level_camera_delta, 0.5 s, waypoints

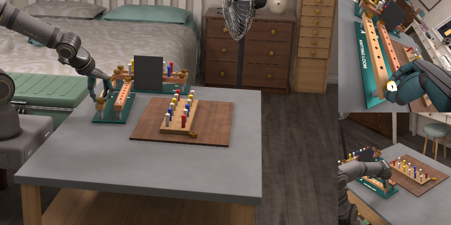R -212 582 1726, 0 100 0, 83 0 56, 18, tips 13 24 104, 18 55 105, 3 55 105. Base. Camera 662, 1 34 94, 100 -2 0

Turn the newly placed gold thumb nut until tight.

R501500500501598500485t500514496i499490497m500494498 B500500500
